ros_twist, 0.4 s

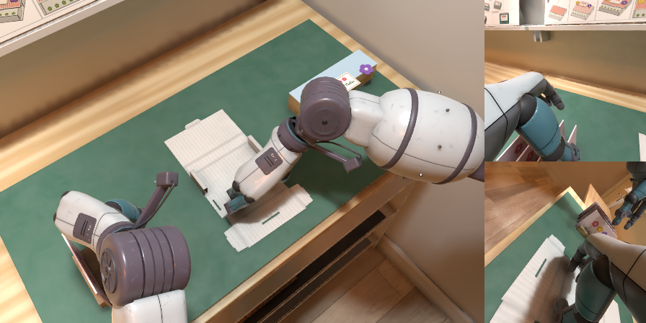R 620 -61 819, 26 1 -97, 3 100 2, 35, tips 23 20 140, 23 96 142, 9 54 93. L 694 181 942, 42 -31 -86, -74 -66 -12, 51, tips 21 -9 153, 21 -107 155, 9 -54 93. Base. Camera 301 190 1579, 44 -31 -84, -61 -79 -2

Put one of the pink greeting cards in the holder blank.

right_twist: {linear: {x: 0.000, y: 0.000, z: 0.000}, angular: {x: 0.00, y: 0.00, z: 0.00}}
right_gripper: {position: 0.037}
right_thumb: {thumb_x: 0.000, thumb_y: 0.000, thumb_z: 0.000}
right_index: {index_x: 0.000, index_y: 0.000, index_z: 0.000}
right_middle: {middle_x: 0.000, middle_y: 0.000, middle_z: 0.000}
left_twist: {linear: {x: -0.029, y: 0.052, z: 0.002}, angular: {x: -0.12, y: -0.07, z: 0.59}}
left_gripper: {position: 0.041}
left_thumb: {thumb_x: 0.000, thumb_y: -0.012, thumb_z: 0.000}
left_index: {index_x: 0.000, index_y: 0.015, index_z: 0.000}
left_middle: {middle_x: 0.000, middle_y: 0.000, middle_z: 0.000}
cmd_vel: {linear: {x: 0.000, y: 0.000}, angular: {z: 0.000}}
